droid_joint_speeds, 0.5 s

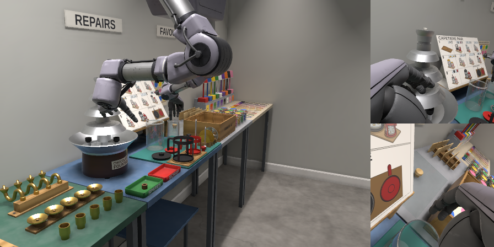R joints -1 25 64 -13 -58 88, 366 -589 150, 0 0 -100, 18 -98 0, 86, tips 15 -3 124, 25 97 126, 5 97 125, -11 40 66, -27 38 60. L joints -45 6 131 69 -55 -30, 200 82 302, -6 -73 -68, -92 31 -25, 96, tips 15 11 123, 26 -103 125, 5 -104 125, -16 -104 122, -40 -101 104. Torso joints 708. Base. Camera -452 935 513, 43 -88 -23, -90 -44 1

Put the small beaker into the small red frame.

[0.10, -0.06, -0.29, -0.10, 0.19, 0.05, 0.11, 0.000, 0.000, 0.000, 0.000, 0.000, 0.000, 0.000, 0.000, 0.000, 0.000, 0.000, 0.000, 0.000, 0.000, 0.000, 0.00, 0.00, 0.00, 0.00, 0.00, 0.00, 0.00, 0.000, 0.000, 0.000, 0.000, 0.000, 0.000, 0.000, 0.000, 0.000, 0.000, 0.000, 0.000, 0.000, 0.000, 0.000, 0.000, 0.000, 0.000, 0.000]
